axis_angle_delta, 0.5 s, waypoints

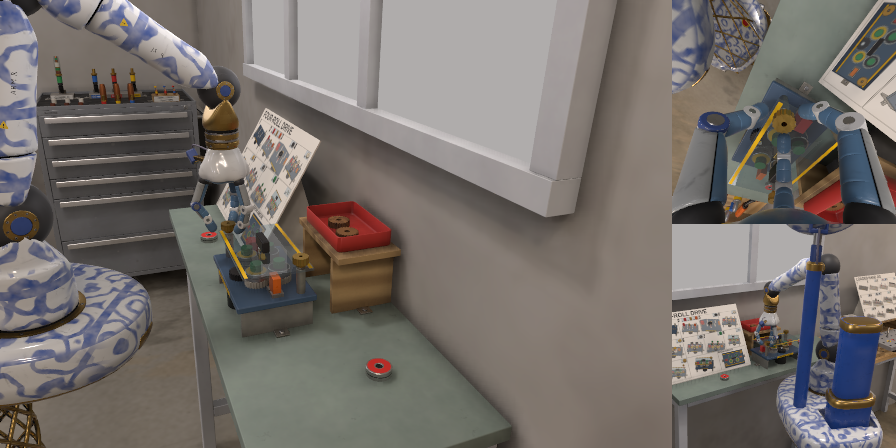R 351 180 130, 1 1 -100, 92 40 1, 40, tips 0 -28 147, 24 14 146, -24 14 147. Base. Camera 567 -746 502, -1 93 -37, 100 2 2

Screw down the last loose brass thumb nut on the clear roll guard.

position: 0.0 0.0 0.0; rotation: -0.01 -0.01 1.00 67.6; gripper: 4.0; thumb: 0.0 -0.1 0.0; index: 0.1 0.0 0.0; middle: 0.0 0.0 0.0
base: 0.0 0.0 0.0
